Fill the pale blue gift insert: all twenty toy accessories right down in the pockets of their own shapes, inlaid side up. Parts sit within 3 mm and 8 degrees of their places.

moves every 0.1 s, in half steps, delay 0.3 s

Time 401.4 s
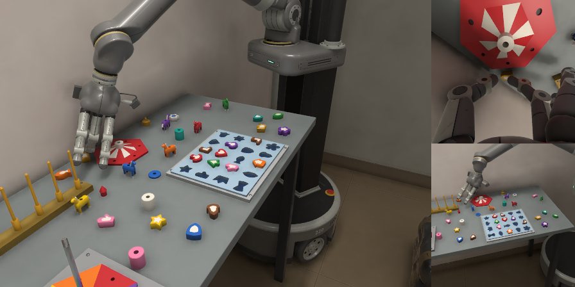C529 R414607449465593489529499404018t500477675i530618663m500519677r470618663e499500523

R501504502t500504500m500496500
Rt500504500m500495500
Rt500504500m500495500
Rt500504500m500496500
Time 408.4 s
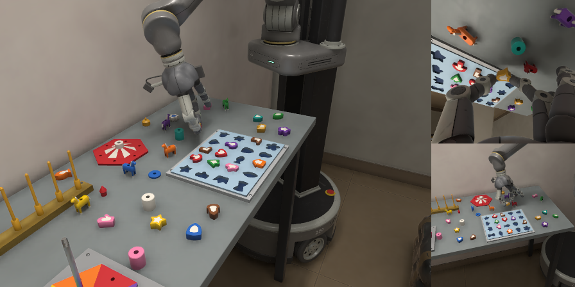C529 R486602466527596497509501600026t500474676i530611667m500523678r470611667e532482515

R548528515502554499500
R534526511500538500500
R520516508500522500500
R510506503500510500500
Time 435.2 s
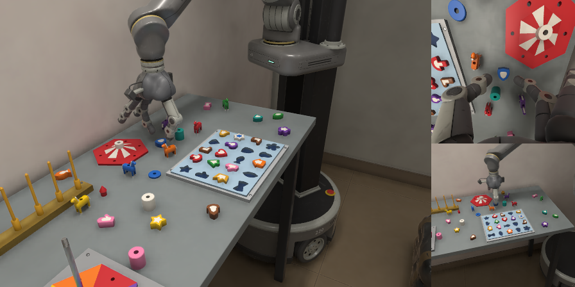C529 R458607462500600500418500558045t500465676i530625657m500533678r470624658e519485520

R498524499500502500500
R498528499t500506500
R500522500t500506500m500494500
R500514500t500506500m500495500
R500508500t500506500m500494500
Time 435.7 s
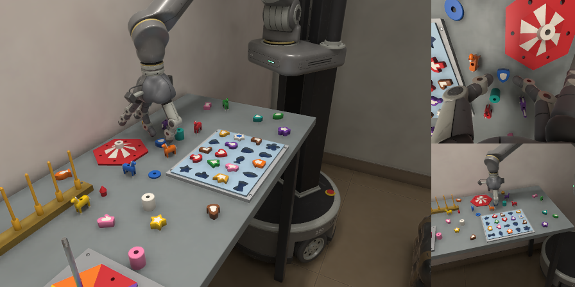C529 R458609462500600500419500558038t500468676i530625657m500529678r470624658e518486519

Rt500506500m500494500
R499498502t500503499i500499501m500496499
R499490502i500495504m500494498r500497502
R502482499500502500500i500493506r500496504
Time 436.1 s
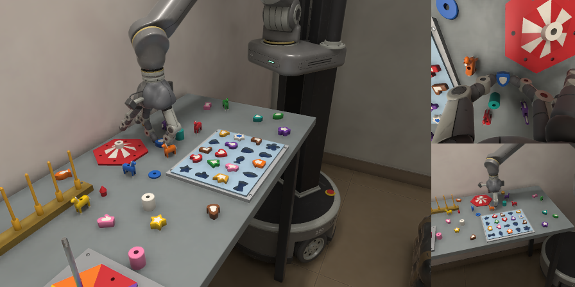C529 R458613462500600500419500558027t500474676i530625657m500524679r470624658e517488518

R514468488500510500500i500493506m500495498r500496504
R532460476500522500500i500493506r500498501
R552460466500538500500
R572464457500554500500i500499501r500499500
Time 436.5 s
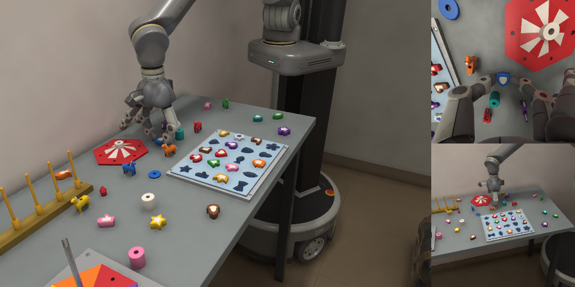C529 R458611462500600500419500559026t500474676i530621660m500523679r470619662e518487518

R589478454500564500500
R601492456500572500500
R607500464500574500500
R611502473500576500500
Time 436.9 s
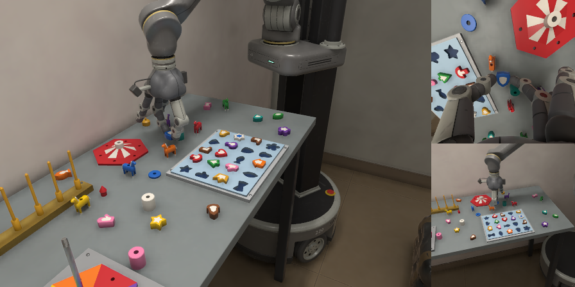C529 R469603455500600499439500579026t500474676i530615665m500523678r470612667e528483516

R613502484501576498500
R612506495501572498500
R599520503502564501500
R584530507502554501500
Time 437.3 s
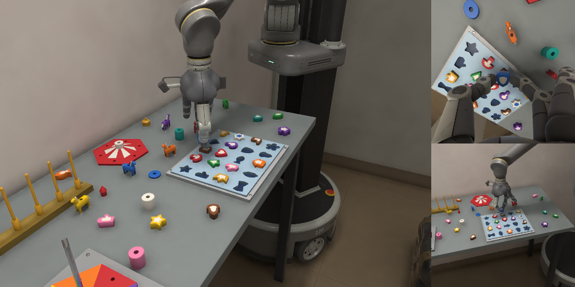C529 R492602447499600499490501600026t500474676i530616665m500523678r470611668e545480512

R560528508501538498500
R538516507501522498500
R515506505500510500500
hold
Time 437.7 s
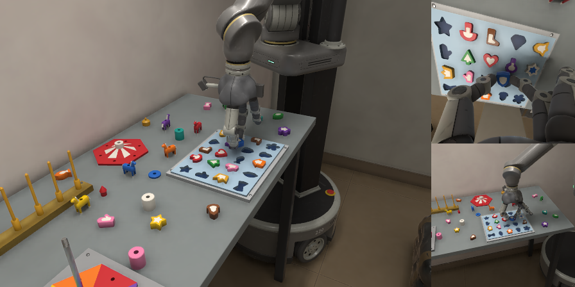C529 R512605447500600500535500594026t500474676i530616665m500523678r470611668e561479512

R500500500
hold
hold
hold
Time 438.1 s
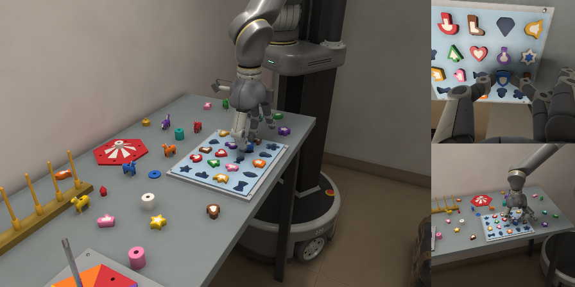C529 R519608448500600500549500587026t500474676i530616665m500523678r470611668e565479512

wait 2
R500502500500502500500
R501504498
R501506498500502500500
R501506498
R500508500
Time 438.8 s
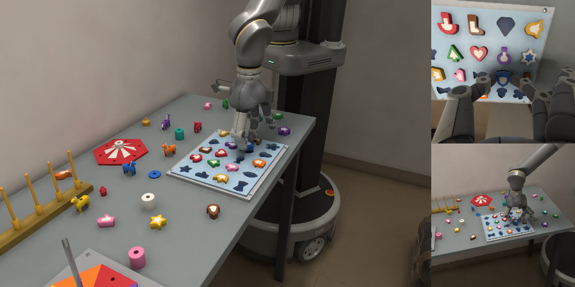C529 R519608448500600500549500587026t500474676i530616665m500523678r470611668e565479512

R500508500
hold
hold
hold
